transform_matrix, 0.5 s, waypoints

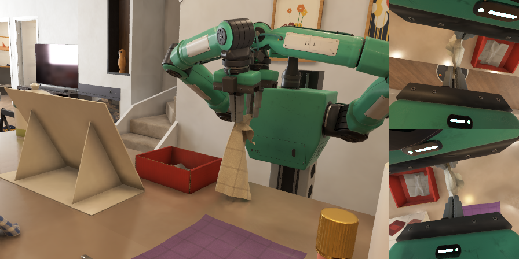R 577 45 1155, -21 0 -98, 1 100 -1, 3. L 492 48 1158, 5 1 -100, -2 -100 -1, 9. Base. Camera 1329 427 1286, -81 -55 -20, -57 82 6
right matrix: -0.977 0.010 -0.212 0.577 0.011 1.000 -0.003 0.045 0.212 -0.005 -0.977 1.155; gripper: 0.003
left matrix: 0.999 -0.018 0.050 0.492 -0.018 -1.000 0.007 0.048 0.050 -0.008 -0.999 1.158; gripper: 0.009
base: 0.000 0.000 0.000

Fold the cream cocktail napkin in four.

right matrix: -0.977 0.010 -0.214 0.576 0.011 1.000 -0.004 0.009 0.213 -0.007 -0.977 1.165; gripper: 0.000
left matrix: 0.999 -0.018 0.051 0.490 -0.019 -1.000 0.005 0.012 0.051 -0.006 -0.999 1.168; gripper: 0.004
